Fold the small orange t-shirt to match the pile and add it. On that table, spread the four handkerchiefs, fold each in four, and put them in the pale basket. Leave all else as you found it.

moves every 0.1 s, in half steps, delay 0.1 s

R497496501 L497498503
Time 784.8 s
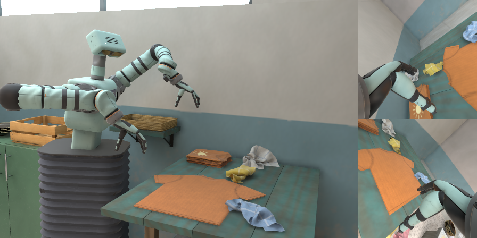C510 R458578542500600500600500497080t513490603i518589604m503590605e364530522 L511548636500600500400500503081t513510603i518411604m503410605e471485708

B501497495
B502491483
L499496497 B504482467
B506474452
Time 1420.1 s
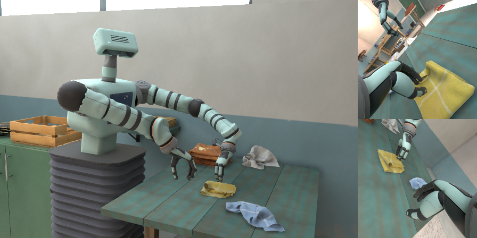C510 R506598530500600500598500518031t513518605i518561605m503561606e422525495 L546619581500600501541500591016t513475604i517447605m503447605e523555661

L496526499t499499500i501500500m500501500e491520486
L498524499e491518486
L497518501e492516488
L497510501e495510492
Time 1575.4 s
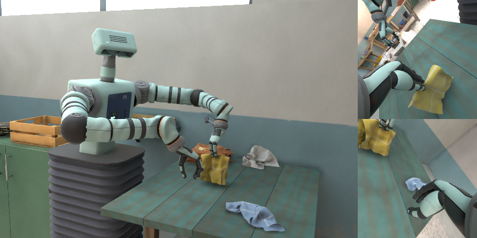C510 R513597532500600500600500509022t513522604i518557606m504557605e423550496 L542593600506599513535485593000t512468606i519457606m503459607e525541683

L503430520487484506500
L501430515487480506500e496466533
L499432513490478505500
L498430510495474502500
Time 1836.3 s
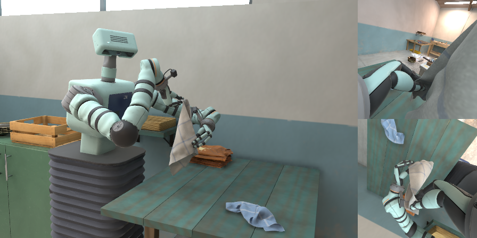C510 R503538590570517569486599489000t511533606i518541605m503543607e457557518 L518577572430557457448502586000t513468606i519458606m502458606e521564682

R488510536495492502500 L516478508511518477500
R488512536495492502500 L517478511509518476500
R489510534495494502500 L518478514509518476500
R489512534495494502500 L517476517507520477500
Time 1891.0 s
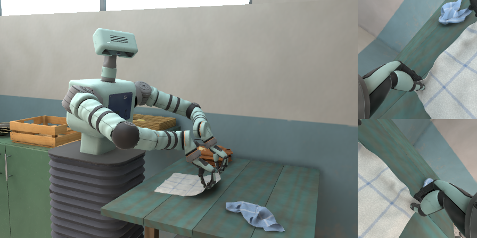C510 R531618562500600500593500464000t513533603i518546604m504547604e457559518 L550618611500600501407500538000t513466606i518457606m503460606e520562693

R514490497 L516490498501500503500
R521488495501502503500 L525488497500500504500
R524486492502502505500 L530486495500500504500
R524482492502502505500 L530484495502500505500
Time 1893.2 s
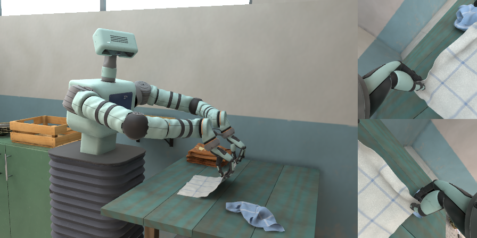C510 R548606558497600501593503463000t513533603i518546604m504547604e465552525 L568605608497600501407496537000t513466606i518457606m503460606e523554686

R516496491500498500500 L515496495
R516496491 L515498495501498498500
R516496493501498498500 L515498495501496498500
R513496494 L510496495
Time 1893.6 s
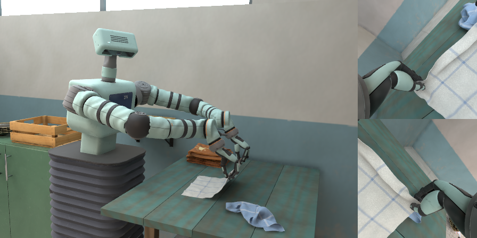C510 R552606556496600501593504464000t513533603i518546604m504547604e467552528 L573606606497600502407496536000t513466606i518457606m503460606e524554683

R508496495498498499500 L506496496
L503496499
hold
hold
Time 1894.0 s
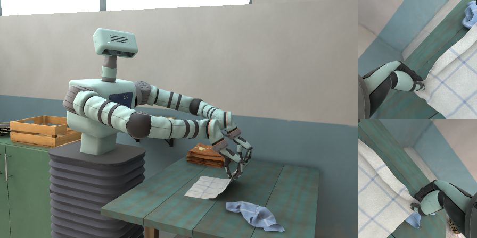C510 R554606555497600501594503465000t513533603i518546604m504547604e467552528 L574605606497600502406497535000t513466606i518457606m503460606e524554682

hold
R493496502500500496500 L490494503499498497500
R487492506498500493500 L483492506498496495500
R479490509497500490500 L474492511497494490500
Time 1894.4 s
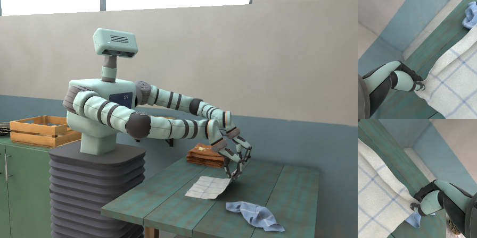C510 R553605556500600500594500465000t513534603i518546604m504547604e466552527 L573605606499600501406499534000t513466606i518457606m503460606e524554684

R472490511496500488500e486498480 L467492513496492488500e497500525
R468492511494500487500 L464492514494494487500e497500525
R465496512495500485500 L464494514496494488500
R464500514494500483500 L463498513498496489500
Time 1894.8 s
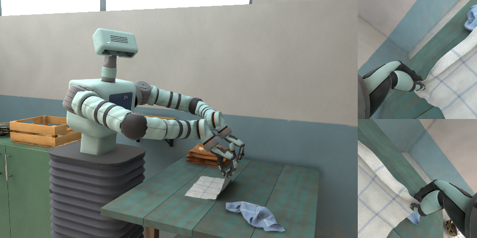C510 R547604558510599496593489466000t513534603i518546604m504547604e462553522 L566604609509600497405509528000t513466606i518457606m503460606e523555690

R461500513492500482500 L461500513497500490500
R459502512492500482500 L460500514497500492500
R460504514494500483500 L460502514497500490500
R460506514494500483500 L463506513499500491500
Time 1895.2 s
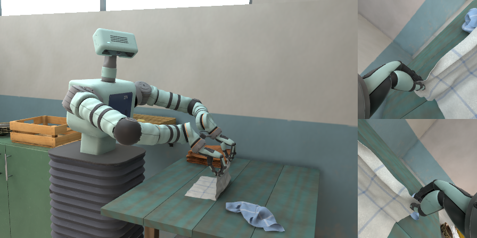C510 R539605561524596491591474467000t513534603i518546604m504547604e457557518 L558605612517598495406518528000t513466606i518457606m503460606e521557696

R460510514495500485500e483522493 L463508511498500493500
R463514511494500487500e486522497 L465514512497500492500
R465518512495500485500e486528499 L465518512497500490500
R467520513495500485500 L468518511499500491500
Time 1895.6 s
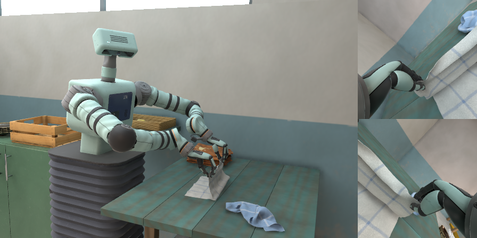C510 R532608564536592487587462468000t513534603i518546604m504547604e453563516 L550608615523597493407525527000t513466606i518457606m503460606e518561699

R467520513494500487500 L468520511498500493500
R468520511497500490500 L470522512498500493500
R470522510498500493500 L470520510e492516505
R473524509496500494500 L473520509500500496500e492516503
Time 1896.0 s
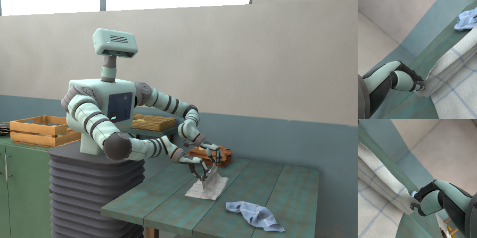C510 R525613566543589484583454469000t513534603i518546604m504547604e450570517 L544613617528596492408529527000t513466606i518457606m503460606e516566701

R475522510496500494500 L473522509500500496500e490520505
R476520508498500493500 L476522508500500496500e490520503
R478520507498500493500 L478520507500500496500
R481520505498500495500 L481518505
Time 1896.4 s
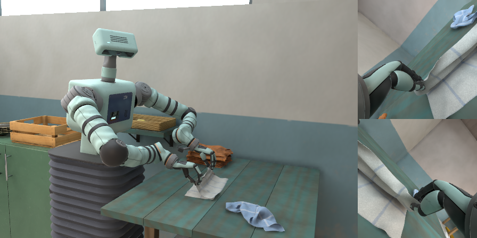C510 R520618568547586483581449470000t513534603i518546604m504547604e447576518 L539618619531595491409533527000t513466606i518457606m503460606e514571702

R483518504 L483516506499500497500
R485514505499500497500 L485516505
R487514506499500497500e498506506 L488514504
R490510505499500497500 L490510505
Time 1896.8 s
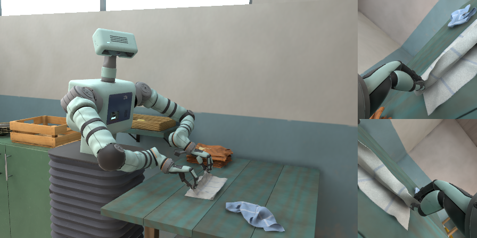C510 R517623569549585482580448471000t513534603i518546604m504547604e445579519 L536622620532594491410534527000t513466606i518457606m503460606e511574703

R493504502 L493504502
R496502500 L496502500
hold
hold
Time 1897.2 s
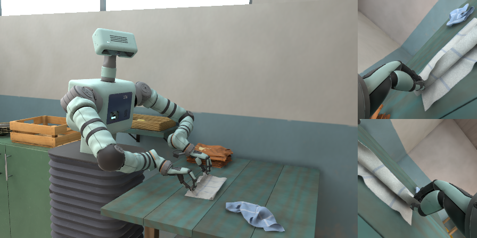C510 R517624569550585481580447471000t513534603i518546604m504547604e445579519 L535624620532594491410534527000t513466606i518457606m503460606e511574703

hold
R498498499 L500498500499500497500
R501500498499500497500 L501500498
R501504496500500496500 L501502496
R501504496500500496500 L503504497499500497500
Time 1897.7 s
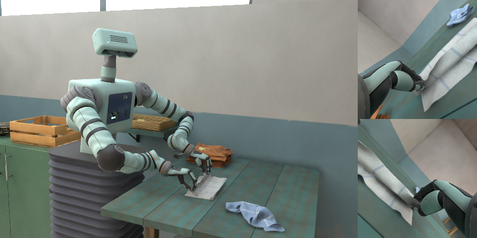C510 R517625569551584481579446471000t513534603i518546604m504547604e444580519 L536624620533594490410535527000t513466606i518457606m503460606e511575703

R501502496 L501504496
R501502498499500497500 L501502498
L500498500
hold
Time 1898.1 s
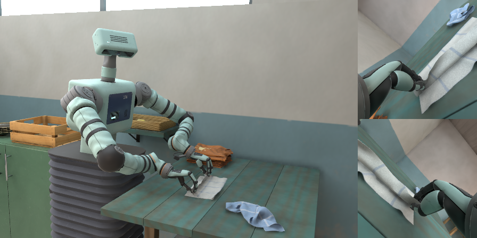C510 R518626568553583481578444471000t513534603i518546604m504547604e444580520 L537625619534593490410536527000t513466606i518457606m503460606e511575703

hold
Lt501486496
Rt501500500i500501500m500501500 Lt500491497i499505498m501499499
Rt500495502i500505501m500505501 Lt500502499i499496500m501492500
Rt500491502i500508501m500507501 Lt500509499i499487501m501487500
Ri500507501 Lt500511498i499489499m500487499
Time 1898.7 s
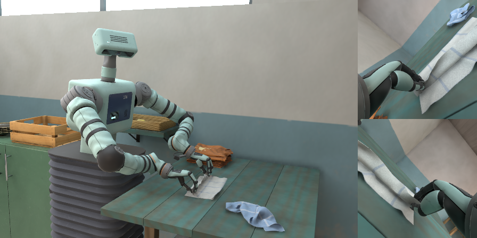C510 R518626568552583481578444471005t513531604i518549605m503550605e444580520 L537625620534593490411536527000t512467605i518455606m503455606e511575703

Lt500509499i500492499m500492499
Lt500504500i500498499m500497500
hold
hold
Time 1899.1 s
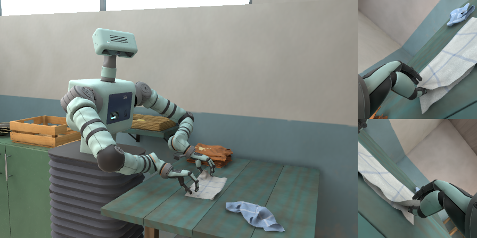C510 R518626568553583480578444471017t513525605i518554605m503554605e444580520 L537625620534593490411536527019t513476605i517445605m504445605e511575703

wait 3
R495496502500500504500 L496496500501500503500
R492496505503500510500 L491496501502500507500
R489496506506500513500 L486496503505500510500
R486496509506500517500 L483496504506500513500
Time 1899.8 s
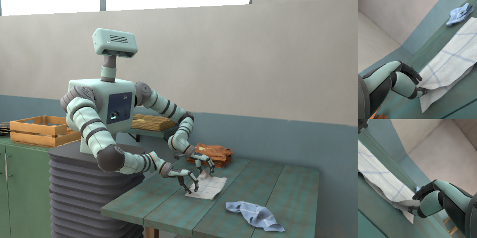C510 R517625569548586482580448470017t513525605i518554605m503554605e444580519 L536625620531595491409532527019t513476605i517445605m504445605e511575703

R486496509507500520500e508488495 L483496504503500514500e507488498
R484496509507500520500 L483496504505500515500
R484496507507500520500 L483496504505500515500
R484496507507500520500 L483496504503500514500
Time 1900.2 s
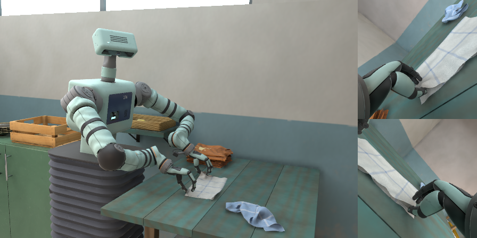C510 R513626571535593487587463468017t513525605i518554605m503554605e445578518 L532625621520598495406521528019t513476605i517446605m504445605e512573703

R484496507508500518500 L483498506505500515500
R484496507508500518500 L483498506505500515500
R484496507507500520500e508488497 L483498506503500514500
R484496507507500520500e510486497 L483496506503500514500
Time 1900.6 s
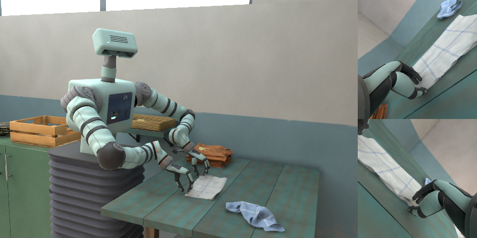C510 R509626573521598492592478466017t513525605i518554605m503554605e446577518 L528625622509600498405510528019t513476605i517446605m504445605e512572703

R483494506507500520500 L481492505505502515500
R483488506506500517500 L481488505504504512500
R484480507506500517500 L483482504505504510500
R487476506506500517500 L486476503505504510500
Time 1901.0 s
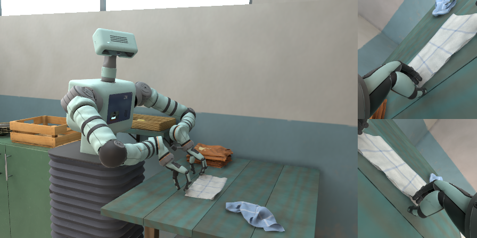C510 R506624575506600497594493466017t513525605i518554605m503554605e447574517 L524624624499600500405499530019t513476605i517446605m504445605e513569704

R490470503504500512500 L492470503503506508500
R491466501502500507500 L497466501502510505500
R492462499502500505500 L499460502500512504500
R493458497502500505500 L499456502501510503500
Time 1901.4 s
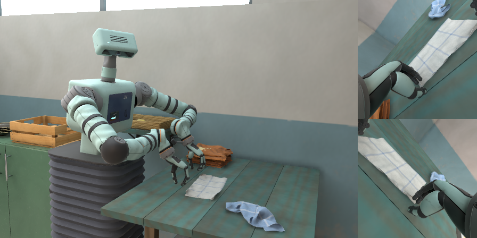C510 R504618575498600500594502466017t513525605i518554605m503554605e448570516 L523618624494600503407493536019t513476605i517446605m504445605e515563706

R493460497 L497462501501508503500
R495470496501500503500 L499470502501506503500
R498484499 L499482502
R498492499
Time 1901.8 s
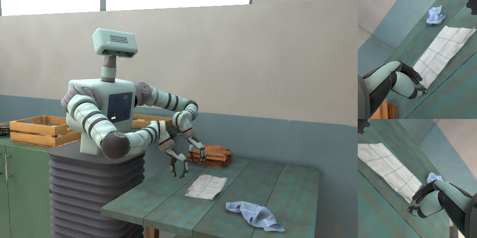C510 R503611574496600501594505466017t513525605i518554605m503554605e449567514 L523611625492600504409491541019t513476605i517446605m504445605e516559707

R498496499
hold
L498498499500502500500t500502500i500498500m500498500
R496496499 L500496494498506499500t500508500i500492500m500492500
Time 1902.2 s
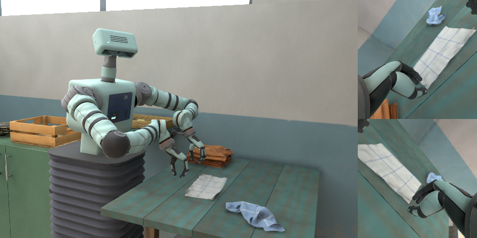C510 R503611574495600501594505466017t513525605i518554605m503554605e449567514 L523611625492600504410491542019t513476605i518445605m504445605e516559707

R494494498 L504494489499512497500t500513500i500487500m500487500
R493492497500498500500 L507494483499522497500t500517500i500484500m500484500
R491492495499496497500 L509494478496528499500t500517500i500483500m500484500e503492499
R491492495499496497500 L509494478497530497500
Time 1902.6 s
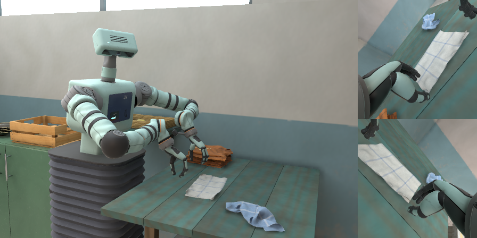C510 R502610574496600501594504467017t513525605i518554605m503554605e448566513 L525610621494600504417493555054t513494605i518427605m504427606e517558707

R491494495499496497500 L509494478497530497500
R491494495499496497500 L509494478496530499500
R491494496501496498500 L507494477496530499500m500499500
R493494497501496498500 L507494477497528497500
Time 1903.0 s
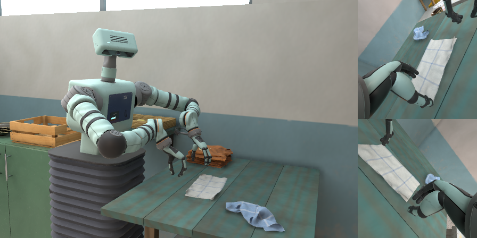C510 R500609572498600501595502470017t513525605i518554605m503554605e446566511 L527609616496600503432495573066t513500605i518421605m504422605e517557706

R493494495498496499500 L508496480497528497500
R493494495498496499500 L506496479496530499500
R493494497501496498500 L506496479496530499500
R493496497501496498500 L506496479497530497500
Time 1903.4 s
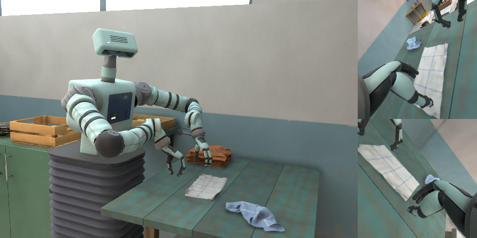C510 R499608571499600500596501473017t513525605i518554605m503554605e445565510 L529609611499600501450498587066t513500605i518421605m504422605e518557704

R493496497499496497500 L504498480497530497500
R493496497499496497500 L504498480499528497500
R493498497500496500500 L504498480498528499500
R495498496500496500500 L502500479498530499500
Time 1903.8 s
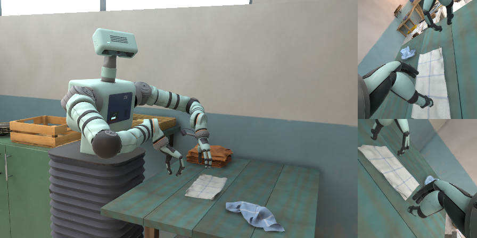C510 R498608571500600500597500476017t513525605i518554605m503554605e443565509 L531609606500600500471500596066t513500605i518421605m504422605e519556701

R494498498500496500500 L502502479498530499500
R494498498500496500500e496492494 L502504479500530500500
R494498498 L504506480500530500500
R494498498500498500500 L502508479498530499500
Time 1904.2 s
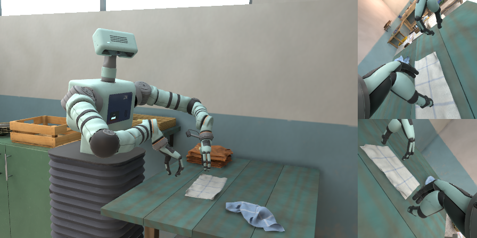C510 R497608570500600500598500479017t513525605i518554605m503554605e442564507 L532611601500600500495500600066t513500605i518421605m504422605e521556696

R494498498500496500500 L501510481498530499500
R494498498500496500500 L501512481500530500500
R496500499500496500500 L499512480500530500500
R496500499500496500500 L499514480498530499500
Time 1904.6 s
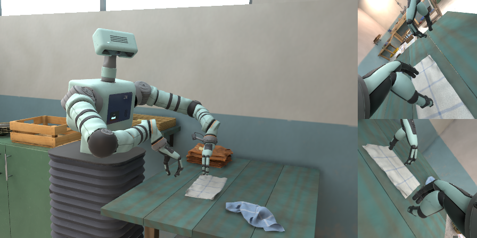C510 R497609569500600500598500482017t513525605i518554605m503554605e440564506 L532614597500600499518501598066t513500605i518421605m504422605e522559689

R496500499500496500500 L500514483498528499500
R496500500 L499510487500522500500
R496500500500498500500 L497506490500516500500
L498502495500510500500
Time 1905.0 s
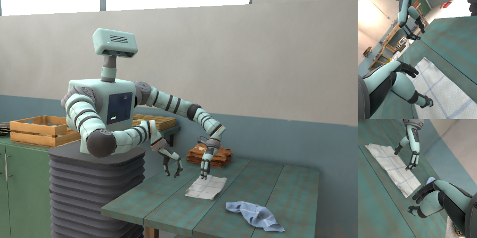C510 R496609569500600500599500484017t513525605i518554605m503554605e439564506 L532617593499600499535502593066t513500605i518421605m504422605e521563683

hold
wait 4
L499498502
hold
hold
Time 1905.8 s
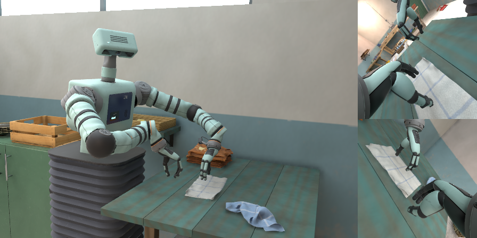C510 R496609569500600500599500484017t513525605i518554605m503554605e439564506 L533618593499600499537501593066t513500605i518421605m504422605e521563683

hold
L499504502500498500500
L501514503
L501522503498496499500
L501526503
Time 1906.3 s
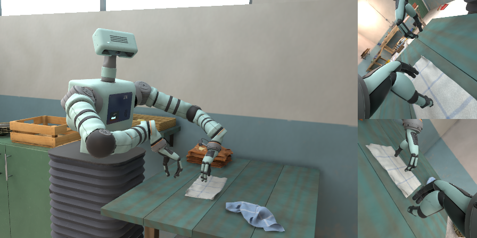C510 R496609569500600500599500484017t513525605i518554605m503554605e439564506 L533621594499600498535502594066t513500605i518421605m504422605e521565683

L501524503
L499520502501498498500
L497516501
L497514501500500500500
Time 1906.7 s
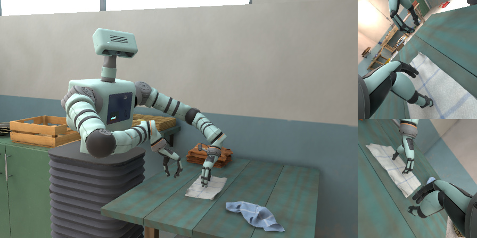C510 R496609569500600500599500484017t513525605i518554605m503554605e439564506 L533626594500600498534502594066t513500605i518421605m504422605e519568682

L497510501
hold
hold
L499498502
hold
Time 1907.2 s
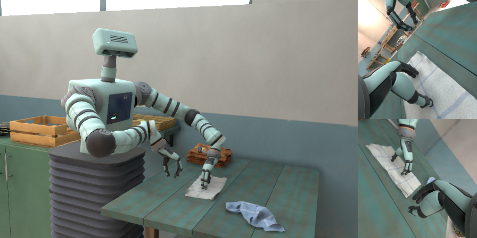C510 R496609569500600500599500484017t513525605i518554605m503554605e439564506 L533628594499600498534502594066t513500605i518421605m504422605e519569682

hold
Lt500499500i500503500m500503500
Lt500493500i500509500m500508500
Lt500490500i500512500m500512500
Lt500490500i500505500m500507500
Lt500491500i500505500m500505500
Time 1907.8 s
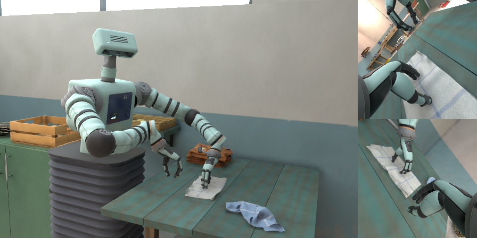C510 R496609569500600500599500484017t513525605i518554605m503554605e439564506 L533628594500600499534502594049t513493605i518431605m504432606e519569682

Lt500499500m500501500
Lt501495499i500507499m500503499
Lt501493499i500507499m500504499
Lm500505499
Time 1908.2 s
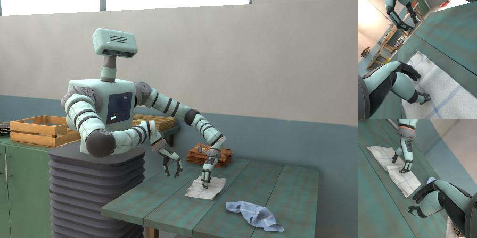C510 R496609569500600500599500484017t513525605i518554605m503554605e439564506 L533628594499600499534502594039t513488604i517438605m504435605e519569682

Lt500493500i500505500m500505500
Lt500497500i500503500
Lm500503500
Li500501500
